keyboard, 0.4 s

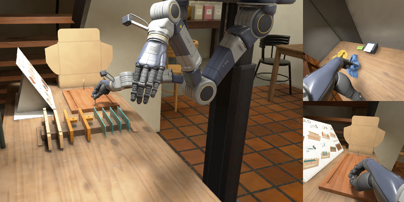R -270 496 1420, -61 79 6, -28 -29 92, 0, tips 15 43 123, 24 54 126, 6 55 125, -10 43 56, -22 42 51. L -24 256 794, -15 99 4, 18 -2 98, 96, tips 15 12 123, 21 -106 124, 4 -106 125, -13 -107 122, -28 -104 102. Base. Camera 1328, 1 34 94, 100 -3 0

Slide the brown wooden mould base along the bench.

R> d1 s3
